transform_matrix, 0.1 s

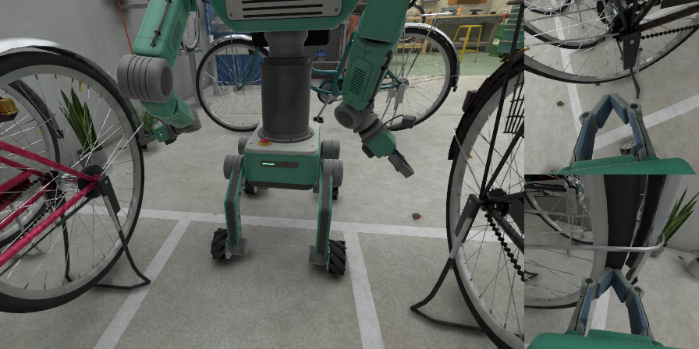R 40 -545 360, 6 -92 -38, -100 -7 0, 0. L 226 345 384, 12 69 -71, 98 -17 0, 0. Base. Camera 907 104 724, -86 -18 -47, -19 98 -3
right matrix: 0.030 -0.998 0.064 0.040 -0.375 -0.070 -0.924 -0.545 0.926 0.003 -0.376 0.360; gripper: 0.000
left matrix: 0.123 0.985 0.121 0.226 0.698 -0.173 0.695 0.345 0.705 -0.001 -0.709 0.384; gripper: 0.000
base: 0.000 0.000 0.000

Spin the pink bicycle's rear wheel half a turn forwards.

right matrix: 0.028 -0.997 0.065 0.040 -0.373 -0.071 -0.925 -0.539 0.927 0.001 -0.374 0.360
